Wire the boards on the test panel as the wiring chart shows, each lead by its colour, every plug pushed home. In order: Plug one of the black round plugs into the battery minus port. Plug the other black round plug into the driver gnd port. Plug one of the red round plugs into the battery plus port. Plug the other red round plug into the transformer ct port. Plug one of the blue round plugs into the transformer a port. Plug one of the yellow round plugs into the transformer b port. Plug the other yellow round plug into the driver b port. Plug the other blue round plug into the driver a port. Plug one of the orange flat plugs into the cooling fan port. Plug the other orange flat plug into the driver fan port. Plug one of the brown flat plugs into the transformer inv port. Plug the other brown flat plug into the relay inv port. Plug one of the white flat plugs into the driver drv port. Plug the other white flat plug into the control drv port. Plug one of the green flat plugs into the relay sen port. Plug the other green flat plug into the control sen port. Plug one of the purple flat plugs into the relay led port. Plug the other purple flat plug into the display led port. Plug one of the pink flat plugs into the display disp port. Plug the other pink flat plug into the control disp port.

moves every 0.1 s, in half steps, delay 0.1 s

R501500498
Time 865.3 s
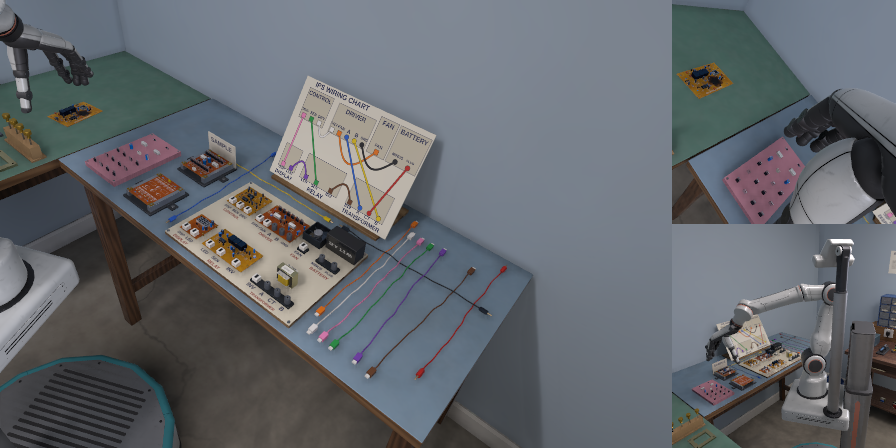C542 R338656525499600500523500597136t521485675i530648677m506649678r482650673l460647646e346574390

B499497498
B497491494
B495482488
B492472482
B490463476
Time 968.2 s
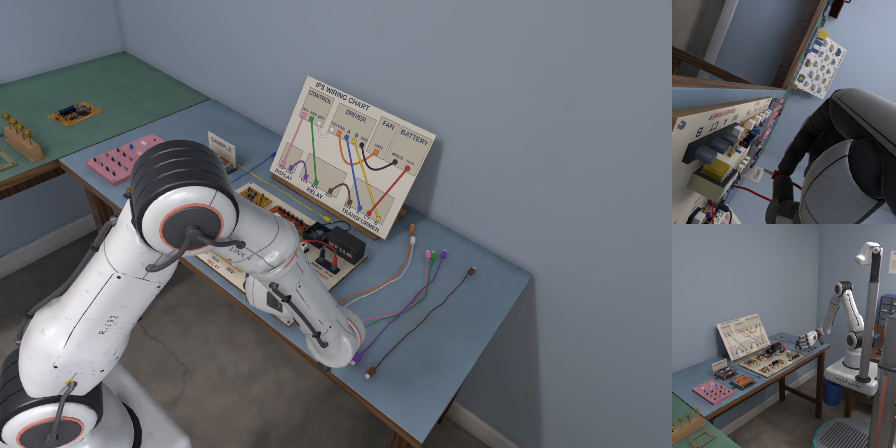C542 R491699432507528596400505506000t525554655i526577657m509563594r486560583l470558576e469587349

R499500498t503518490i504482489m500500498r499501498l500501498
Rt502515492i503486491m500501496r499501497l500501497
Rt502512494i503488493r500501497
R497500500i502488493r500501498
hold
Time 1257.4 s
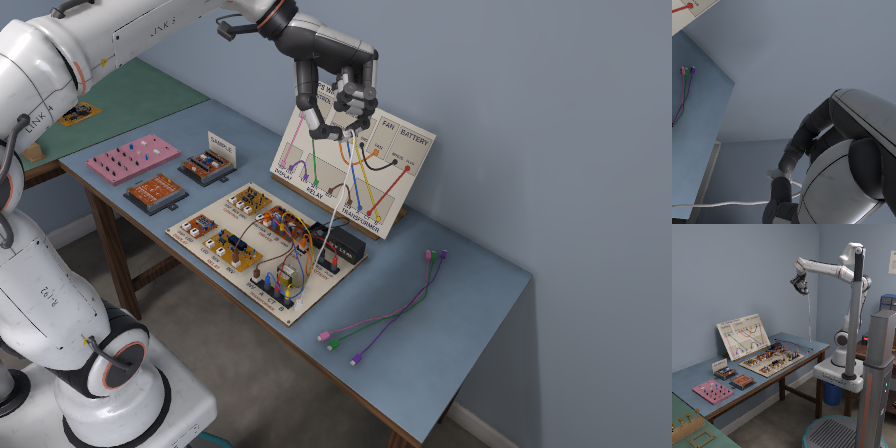C542 R516603413531583453585498553000t526551654i527580657m509564589r486561579l469560572e421573335

hold
R503500497
hold
hold
hold
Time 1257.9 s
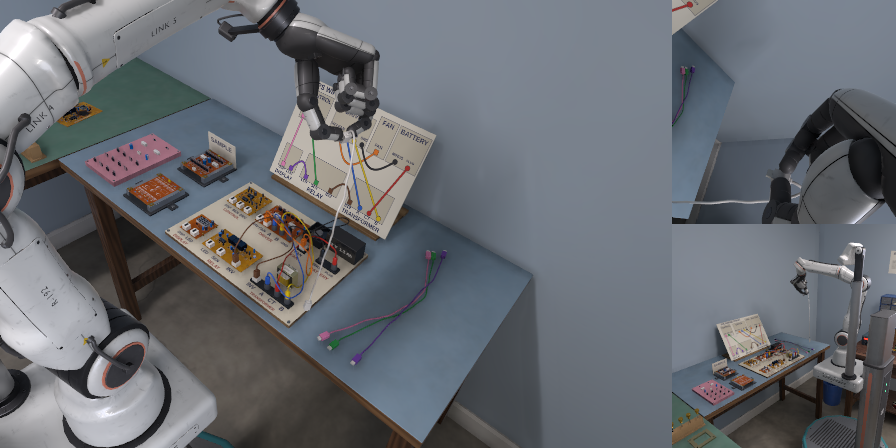C542 R517603413531583453585498553000t527551654i526580656m509564589r486561579l469560572e421573335

hold
hold
hold
hold
hold
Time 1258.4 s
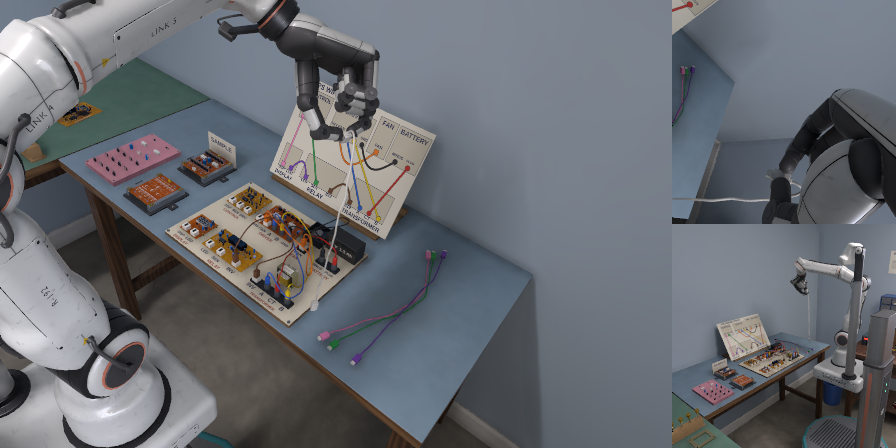C542 R517603413531583453585498553000t527551654i526580656m509564589r486561579l469560572e421573335

hold
hold
hold
hold
hold
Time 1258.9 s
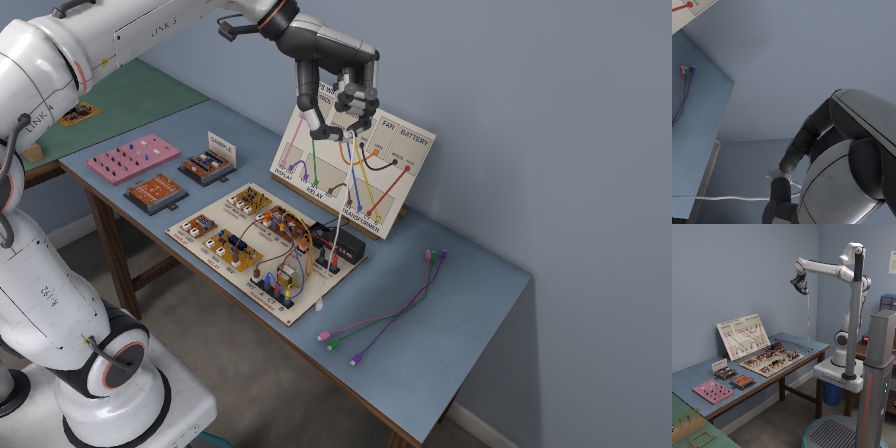C542 R517603413531583453585498553000t527551654i526580656m509564589r486561579l469560572e421573335

B498501500
Rt499506497 B491506500
B480513500
B468521500
B459527500
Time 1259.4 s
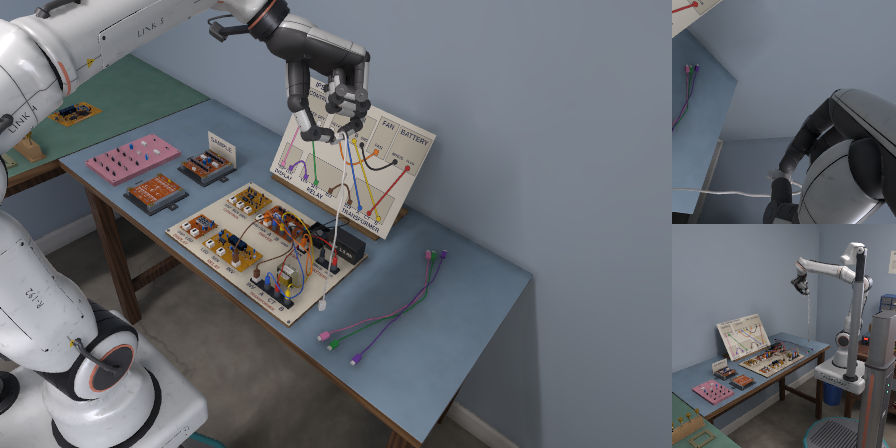C542 R511603411530583453585499553000t525551654i526580656m509564589r486561579l469560572e417573334

Rt501506498 B453531500
B450533499
R499498498 B450533499
B452531500
R499498498502500499500 B459527500
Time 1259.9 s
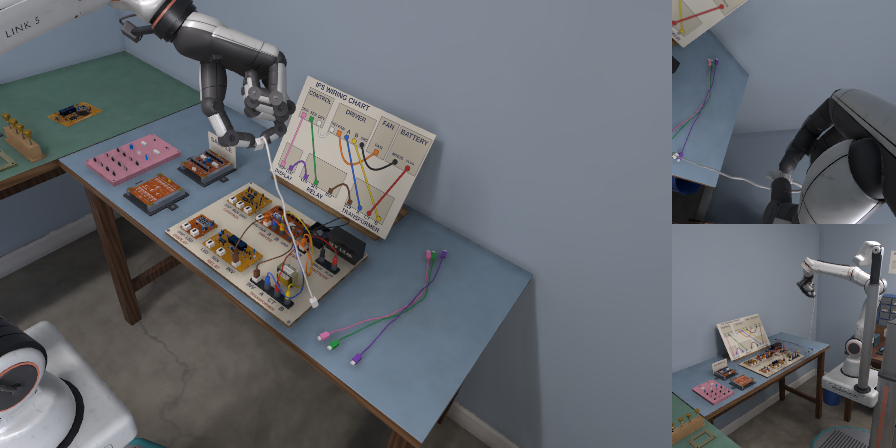C542 R477602401531583453585498553000t526551654i526580656m509564589r486561579l469560572e383573323

B467522500
B478515500
B489507500
hold
hold
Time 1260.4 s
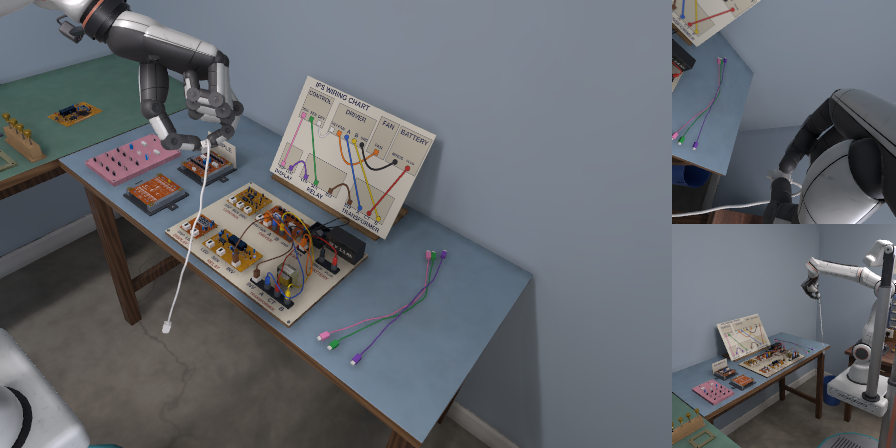C542 R465603397532583454585497553000t526551654i526580656m509564589r486561579l469560572e370573319

hold
hold
hold
hold
hold
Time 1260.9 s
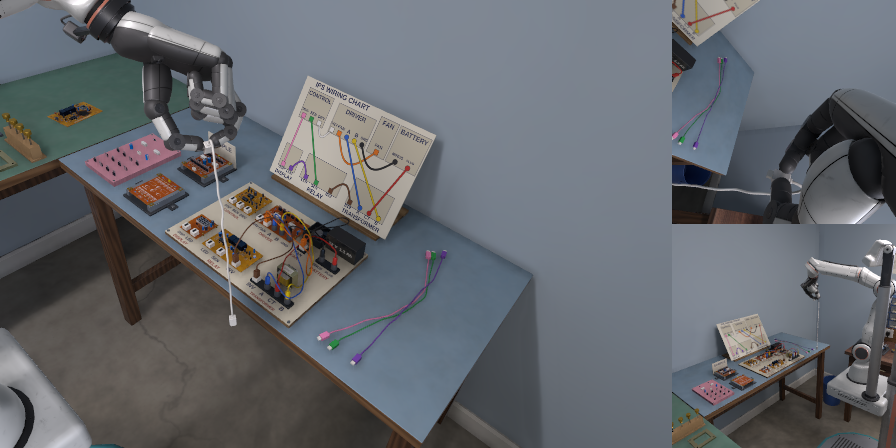C542 R466603397531583454585498553000t526551654i526580656m509564589r486561579l469560572e370573319

hold
hold
hold
hold
R474508521
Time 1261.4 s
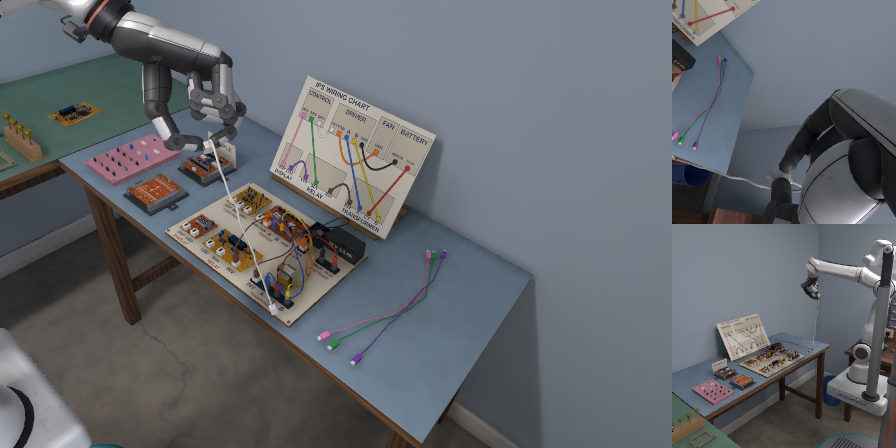C542 R466603397531583454585498553000t526551654i526580656m509564589r486561579l469560572e370573319

R445516547501498502500
R428520564501496502500t500507497
R425522566503496503500t500508496i502492496
R425526566t500510496i502491496
R427530565503498503500t501511496i502490495
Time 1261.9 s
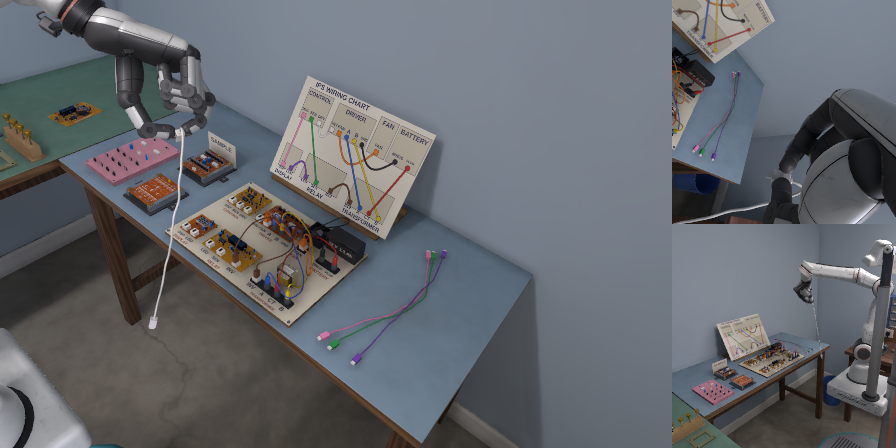C542 R448608413532584456584497555000t525551654i526580657m509564589r486561579l469560572e376572322

R433542560503496503500t501512495i502488494
R441558554504496505500t501513494i502487493
R456578541
R472592528503498503500
R484598518505496503500
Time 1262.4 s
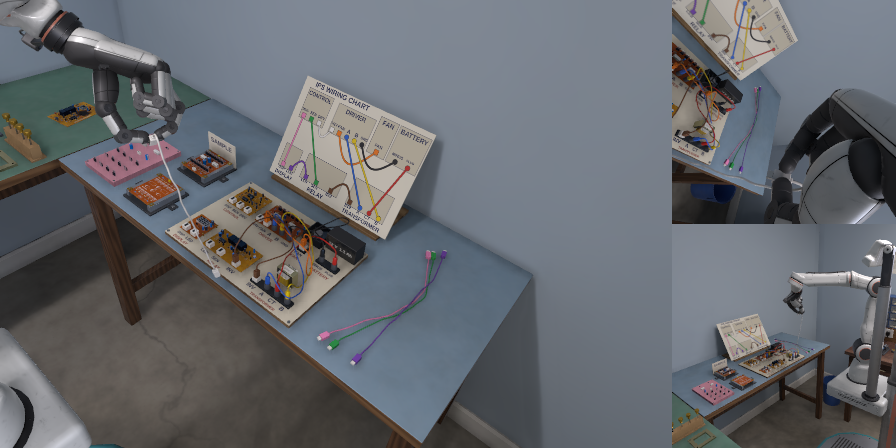C542 R435623426532585458582498557000t525551654i526580657m509564589r486561579l469560572e378571327

R489604514
R492604512504496505500
R492602512
R496600514504496502500
R500602516503496500500
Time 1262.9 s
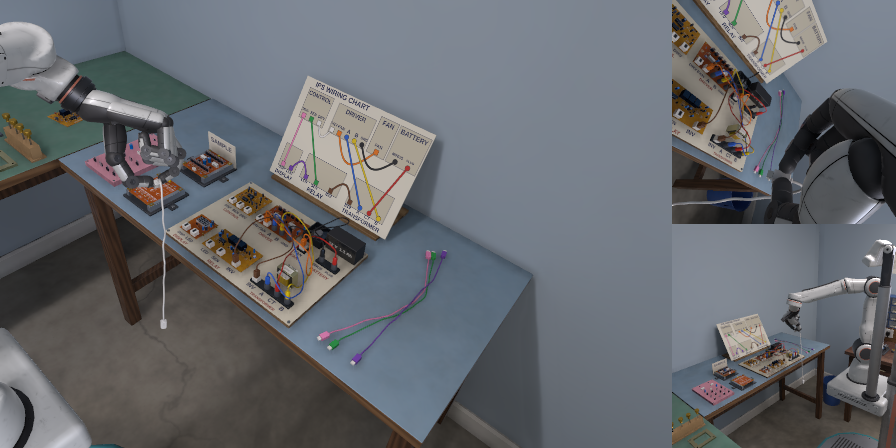C542 R432651430531586460581498559000t525551654i526580657m509564589r486561579l469560572e379571331

R507600518498494494500
R511600520491492489500
R515600524487492487500
R521598529489492486500
R527588540489492486500
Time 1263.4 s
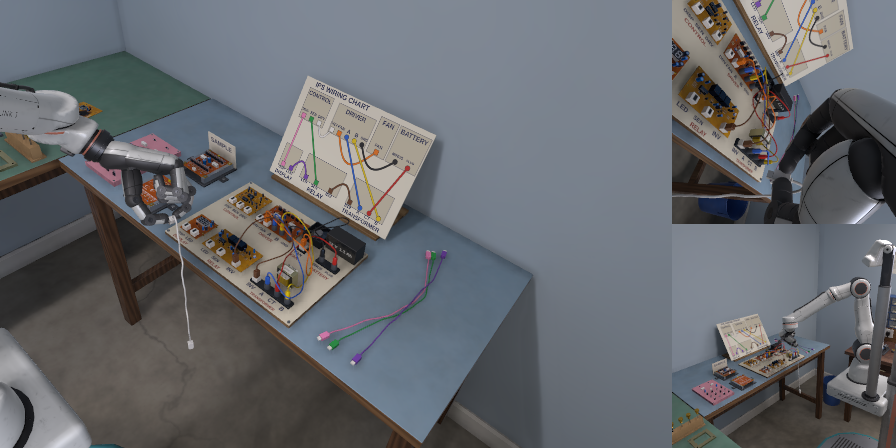C542 R435681437541579455577497564000t525551654i526580657m509564589r486561579l469560572e380574354

R536576553489490486500
R546556569489490486500
R552540579489492486500
R555524584489492486500
R554516585489490486500
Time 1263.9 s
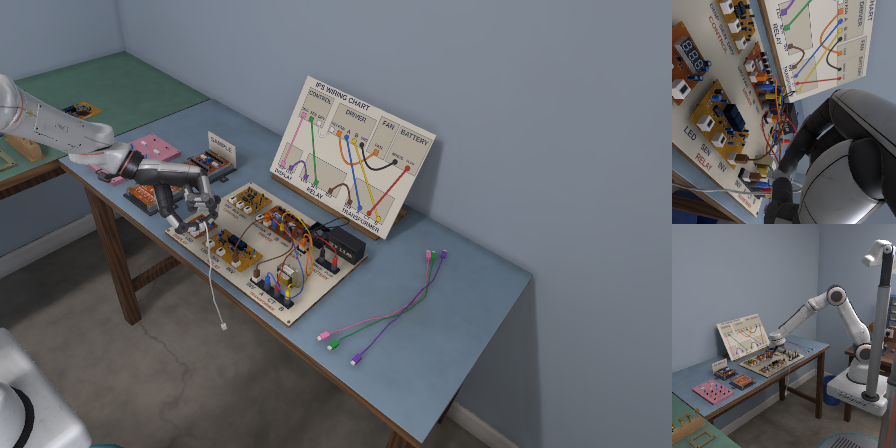C542 R446694453552568449573497569000t525551654i526580657m509564589r486561579l469560572e383583377

R554512585489490486500
R557514585489490486500
R558514587490490485500
R557514585490490485500
R554514585489490486500
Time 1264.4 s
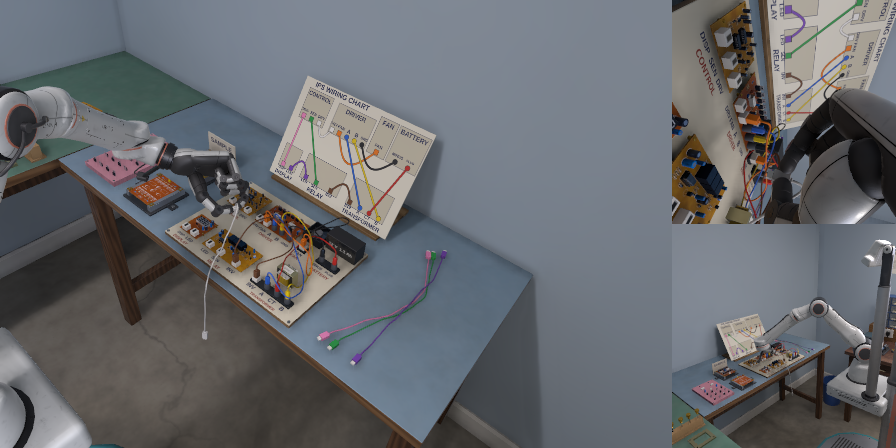C542 R463699479564553445567497575000t525551654i526580657m509564589r486561579l469560572e390604402

R553520581489490486500
R542528564493490488500
R530534543496492493500
R518520522
hold
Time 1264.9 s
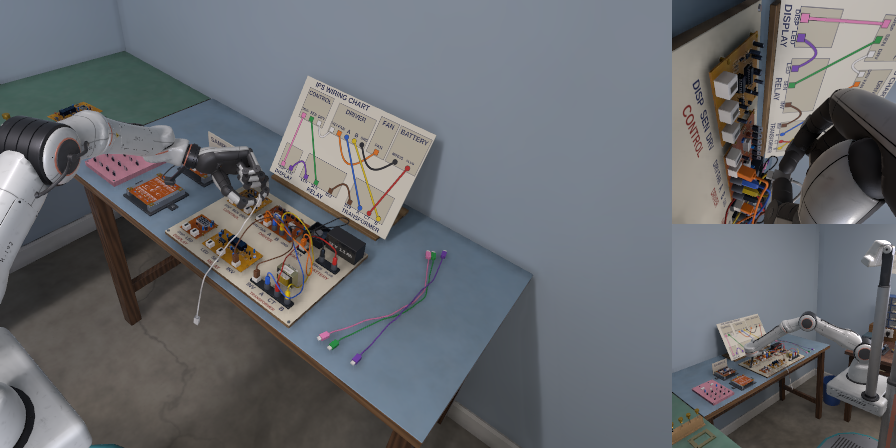C542 R473706494570544444563499578000t525551654i526580657m509564589r486561579l469560572e394623413

R502494499502498499500
R500496497502498499500t502509496i502490495
Rt501505498i501494497
hold
hold
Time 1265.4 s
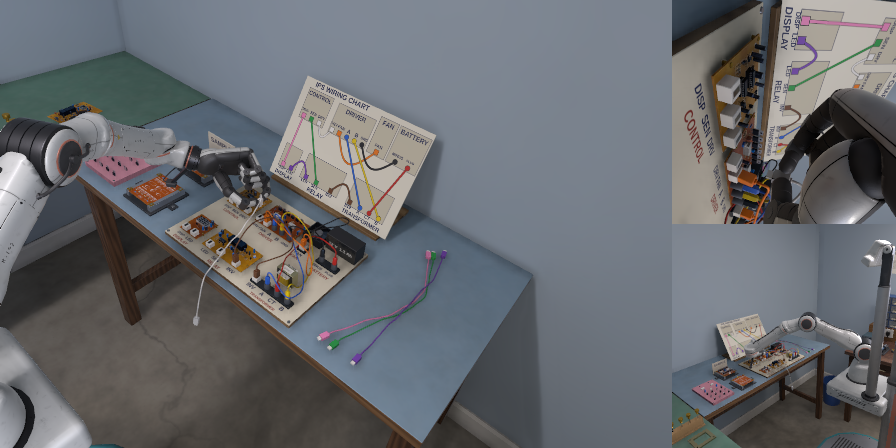C542 R473706494571544445562498579000t525551654i526580657m509564589r486561579l469560572e393623413

hold
hold
R502496496
hold
hold
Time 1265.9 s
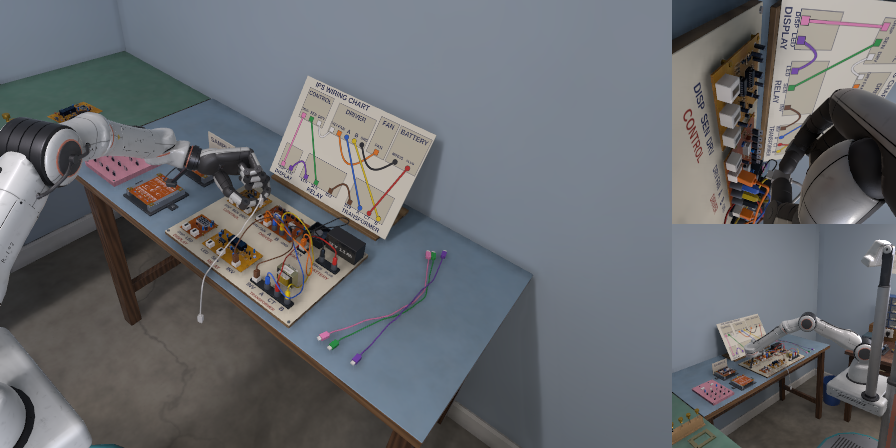C542 R473706494571544445562498579000t525551654i526580657m509564589r486561579l469560572e394622413

hold
hold
hold
hold
hold
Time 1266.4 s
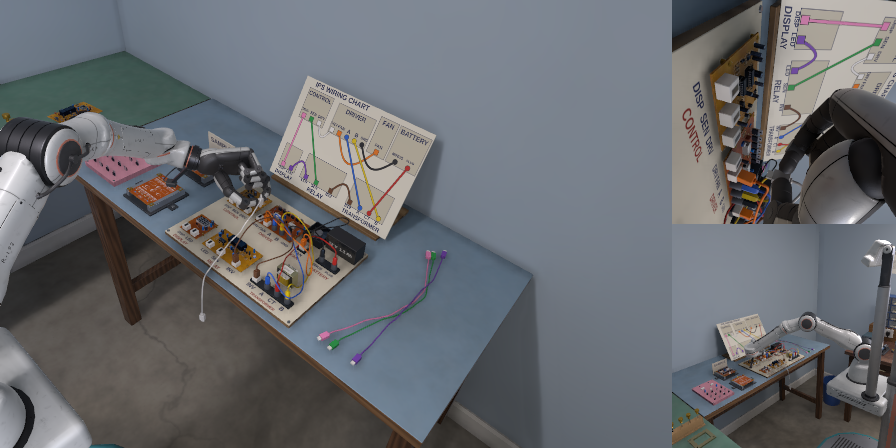C542 R474706494571544445562498579000t525551654i526580657m509564589r486561579l469560572e394622413

hold
hold
hold
R499512498504502505500
R500528500506504508500
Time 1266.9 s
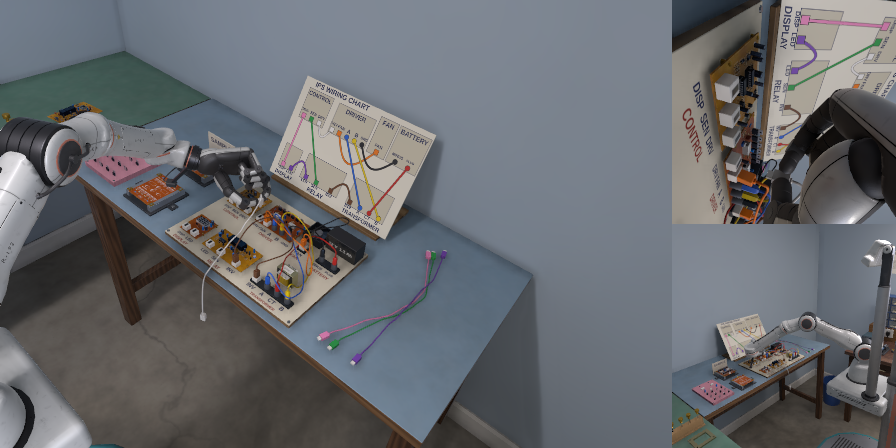C542 R473706494571544445562498579000t525551654i526580657m509564589r486561579l469560572e394622413

R502530499505502506500
R500522497504500505500
R500516497
R500514497
R500514497
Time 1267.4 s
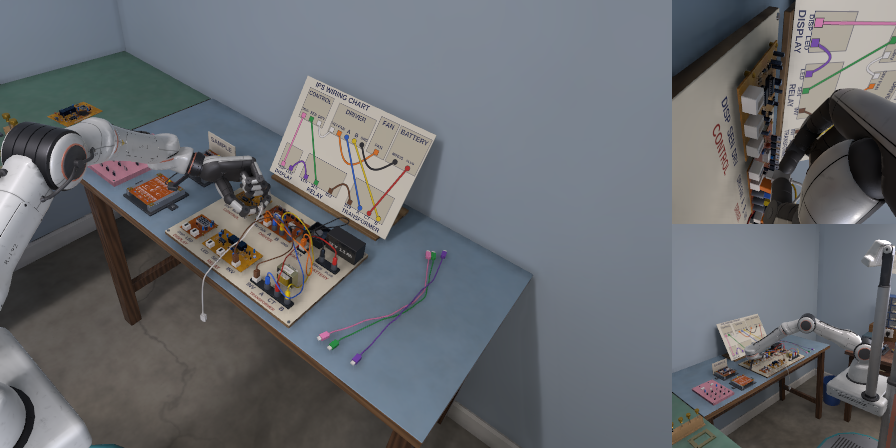C542 R473714494568549446563498578000t525551654i526580657m509564589r486561579l469560572e395625414

R499512498
R499506498
Rt501507497i501492496
Rt502508497i502491495
Rt502510496i502490494
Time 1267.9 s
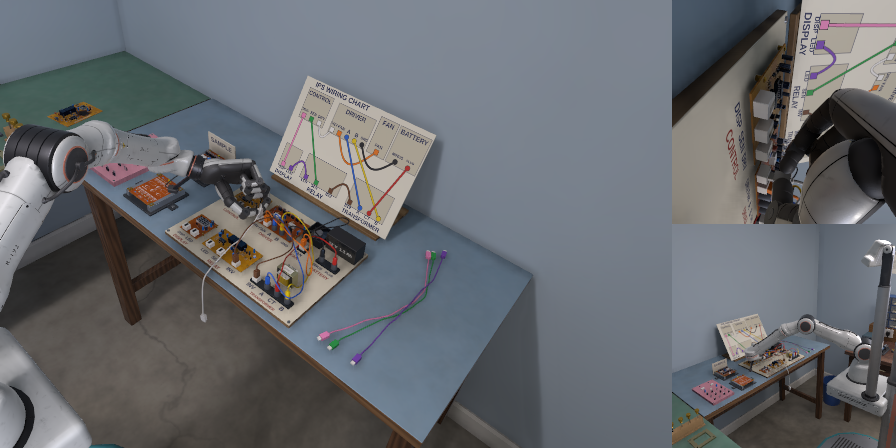C542 R473716495568549446563498578000t524551654i526580657m509564589r486561579l469560572e395627414

R501502494t502512495i502488493
R501504494t502513494i502487492
R501506494
Ri503487493
hold
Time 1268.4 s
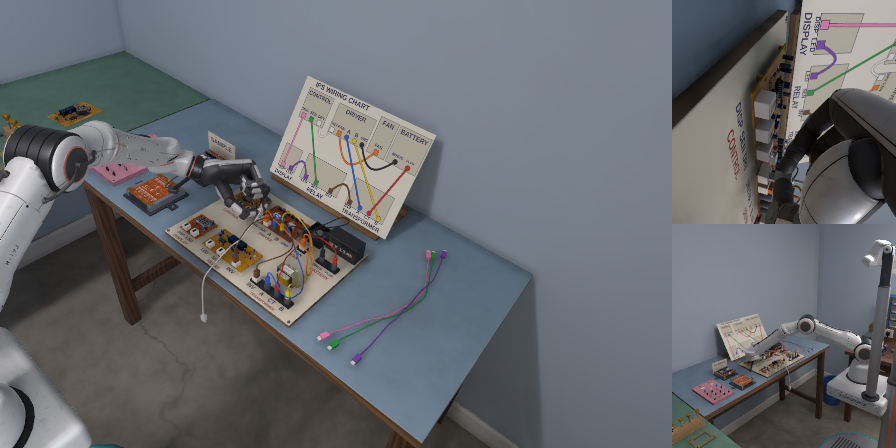C542 R473716495568549446563498578000t524551654i526580657m509564589r486561579l469560572e395627414

hold
R501504494
hold
hold
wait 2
Rt505519491i503480488m500499501r500500501
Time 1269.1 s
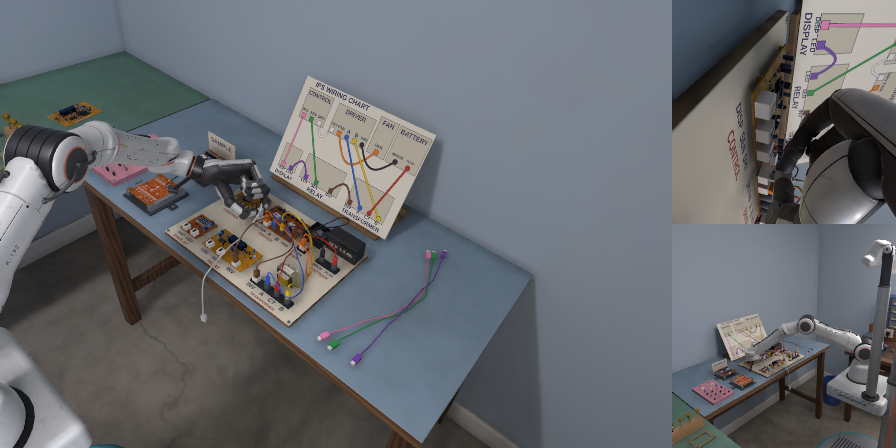C542 R473716495568549446563498578000t524552654i527580657m509564589r486561579l469560572e395627415

R499510493506500495500t506525487i504475483
R498514491511500491500
R497518490511500491500t506526486m500501500r499500499
R500522490508500494500i505474483
R501524489503502495500
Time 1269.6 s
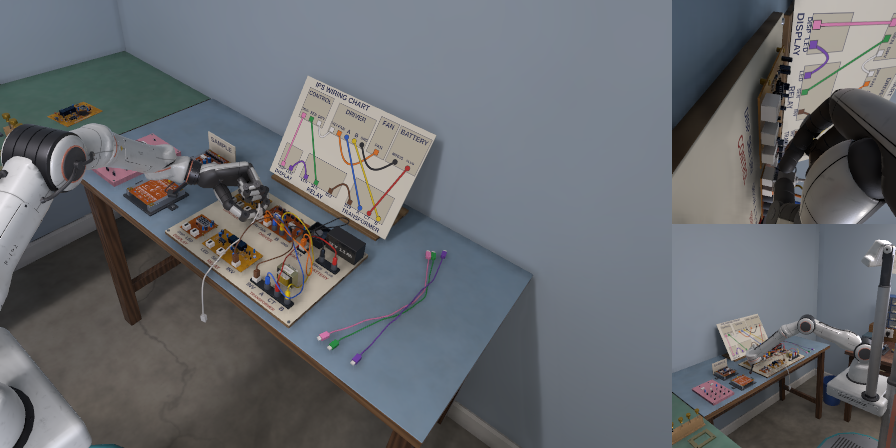C542 R473718495571550451562488577000t522552654i526580657m509564590r485561580l469560572e394627415

R500522487500502497500
R500524487
hold
Rt508525487m500500499
hold
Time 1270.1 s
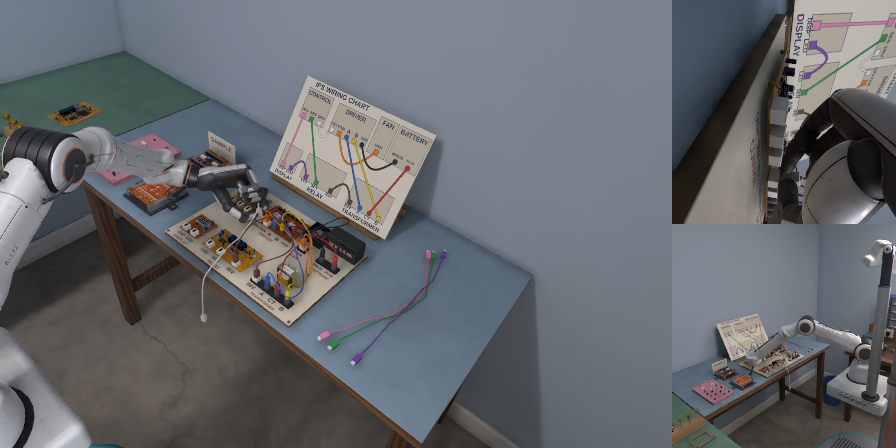C542 R472719495572549451562486577000t519553653i526581658m509564589r485561580l469560572e393628415

hold
hold
hold
hold
R504508486t507517492i504480488
R504504486t502505498i501494497
